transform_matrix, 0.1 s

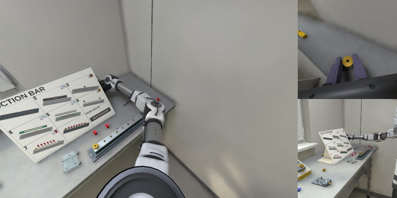R 902 296 22, 15 80 -59, 98 -18 0, 23. Base. Head -9 46. Camera 250 -13 598, 69 -11 -72, -16 -99 0
matrix: 0.110 0.983 0.147 0.902 0.578 -0.184 0.795 0.296 0.809 -0.003 -0.588 0.022; gripper: 0.023
base: 0.000 0.000 0.000
head: -0.159 0.799

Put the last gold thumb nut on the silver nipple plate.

matrix: 0.110 0.983 0.148 0.903 0.578 -0.184 0.795 0.296 0.809 -0.001 -0.588 0.023; gripper: 0.001
